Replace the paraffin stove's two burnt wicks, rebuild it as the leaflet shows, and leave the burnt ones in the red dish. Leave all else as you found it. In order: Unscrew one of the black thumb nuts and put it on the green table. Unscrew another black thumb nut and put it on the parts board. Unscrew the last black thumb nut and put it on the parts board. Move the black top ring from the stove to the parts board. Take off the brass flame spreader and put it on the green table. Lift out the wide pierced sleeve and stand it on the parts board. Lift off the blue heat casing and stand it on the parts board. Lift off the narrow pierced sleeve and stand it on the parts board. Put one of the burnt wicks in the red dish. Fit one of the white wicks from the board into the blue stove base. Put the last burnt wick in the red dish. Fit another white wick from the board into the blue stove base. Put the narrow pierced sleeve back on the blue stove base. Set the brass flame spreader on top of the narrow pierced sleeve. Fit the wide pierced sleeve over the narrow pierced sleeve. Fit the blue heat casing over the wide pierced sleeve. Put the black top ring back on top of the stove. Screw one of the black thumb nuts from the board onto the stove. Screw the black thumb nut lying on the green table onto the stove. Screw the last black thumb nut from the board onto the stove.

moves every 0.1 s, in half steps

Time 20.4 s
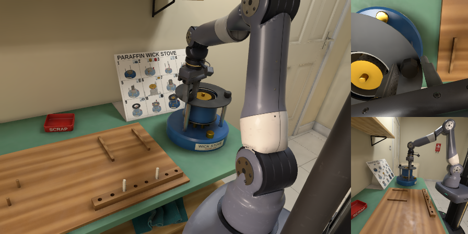C531 R526615468500600500432500426040e553517398

R500500500500500500481
hold
hold
hold
hold
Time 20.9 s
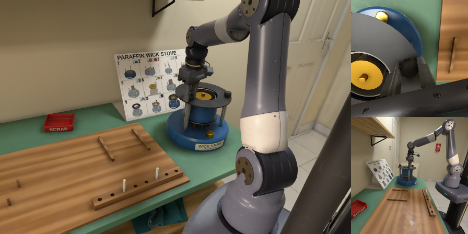C531 R526615468500600500432500427028e553517398

hold
R503498499500500500492
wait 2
R503498499500454500500
R503498499500408500500
R503498499500394500500
R503498499500392500500
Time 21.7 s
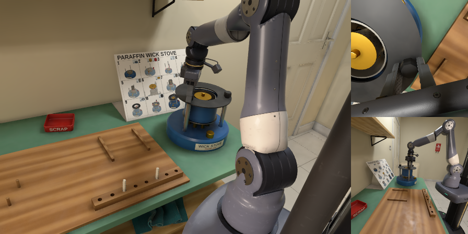C531 R526615468500600500490500401028e553517398

R503498499500390500500
R502498501500392500500
R502498501501392498500
R502498501501392498500
R502498501500390500500
